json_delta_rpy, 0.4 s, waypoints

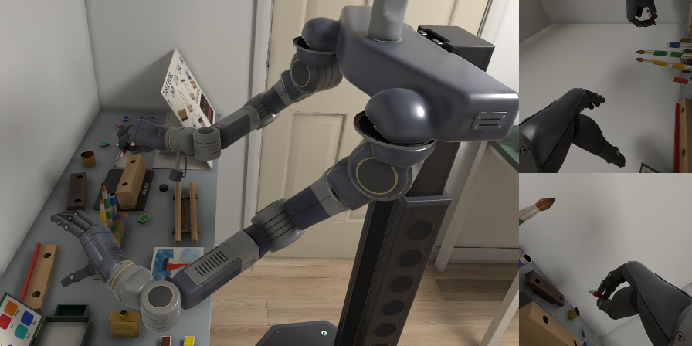R 548 -281 187, 52 -59 -62, 77 2 64, 5, tips 15 37 124, 24 57 125, 6 56 126, -10 43 56, -22 42 51. L 632 102 179, 88 -32 -34, -3 69 -72, 96, tips 15 12 123, 21 -106 124, 4 -106 125, -13 -107 122, -28 -104 102. Base. Camera 410 777 788, -17 -82 -54, -98 16 7

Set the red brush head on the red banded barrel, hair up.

{"right": {"position": {"x": -7.1, "y": 72.5, "z": 9.5}, "rotation": {"roll": -17.5, "pitch": 6.4, "yaw": 18.0}, "grip": 0.00, "thumb": {"thumb_x": 0.9, "thumb_y": 11.9, "thumb_z": -3.8}, "index": {"index_x": -0.8, "index_y": -4.7, "index_z": -1.2}, "middle": {"middle_x": -0.6, "middle_y": -6.0, "middle_z": -2.5}, "ring": {"ring_x": -0.1, "ring_y": -0.6, "ring_z": 0.1}, "little": {"little_x": 0.5, "little_y": -0.4, "little_z": 0.0}}, "left": {"position": {"x": -0.1, "y": -0.1, "z": -0.2}, "index": {"index_x": 0.0, "index_y": 0.1, "index_z": 0.0}, "middle": {"middle_x": 0.0, "middle_y": 0.1, "middle_z": 0.0}}}
